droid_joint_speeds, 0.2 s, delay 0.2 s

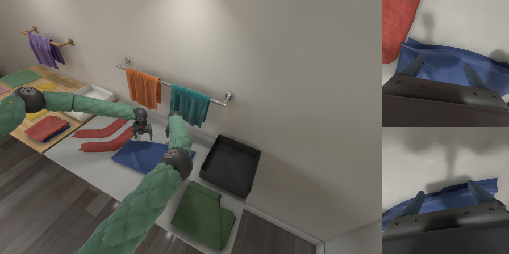R joints 88 8 -121 46 -72 62 23, 1047 -52 70, 9 0 -100, 21 -98 2, 105. L joints 89 25 -113 73 -85 66 70, 934 136 74, 1 0 -100, 39 -92 0, 94. Torso joints 739. Base. Camera 312 -444 1011, 66 26 -70, 44 -89 9

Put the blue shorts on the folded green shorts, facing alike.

[0.01, 0.00, 0.03, 0.08, 0.08, 0.13, 0.13, 0.22, 0.03, -0.03, -0.01, 0.32, -0.12, -0.03, 0.09, 0.22, 0.002, 0.000, 0.000, 0.00]
